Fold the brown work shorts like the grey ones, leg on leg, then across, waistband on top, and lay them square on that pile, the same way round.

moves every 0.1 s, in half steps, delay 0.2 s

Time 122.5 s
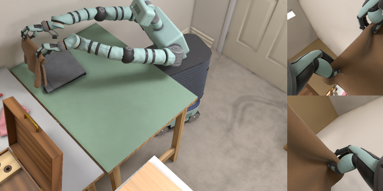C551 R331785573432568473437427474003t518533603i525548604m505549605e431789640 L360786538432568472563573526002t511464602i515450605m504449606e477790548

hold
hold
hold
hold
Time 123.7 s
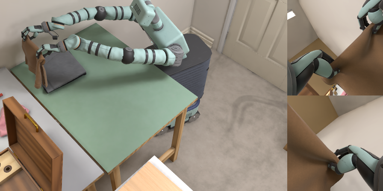C551 R331788573432568473437427474003t518533603i525548604m505549605e430789642 L360788538432568472563573526002t511464602i515450605m504449606e478790546

R509518507 L508516501
R510520505 L508518503
R510520505 L508520503502500498500
R511520507500500498500 L510522503
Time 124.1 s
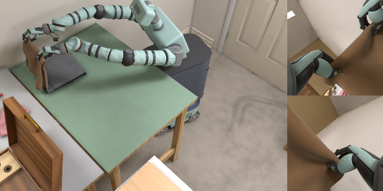C551 R332792574433569472437427474003t518533603i525548604m505549605e428789645 L360792538432568472563573526002t511464602i515450605m504449606e478792544

R513522507 L513520507500500498500
R515522511 L515520509
R519524514502500498500 L517524512500500498500
R521524516 L519524512
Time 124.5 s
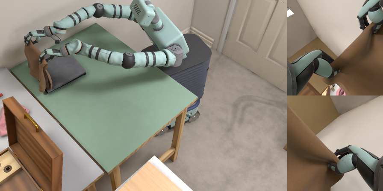C551 R333798575433569473436428474003t518533603i525548604m505549605e426789650 L362798539434570473564572526002t511464602i515450605m504449606e479794540

R521522516502500498500 L519522514502500498500
R519522514500500496500 L517522514502500496500
R517524512500500496500 L517522512e501506494
R517524514502500496500 L517522510502500498500
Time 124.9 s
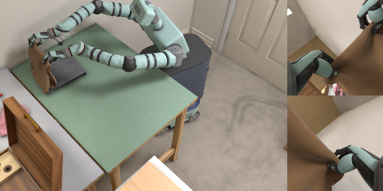C551 R337803578435571473435429473003t518533603i525548604m505549605e425788657 L365804542435571473566570527002t511464602i515450605m504449606e480796536

R517522514 L517520510502500496500
R517518512 L517518510
R515518511502500498500 L515518511500500498500
R515518509502500496500 L515518509500500498500
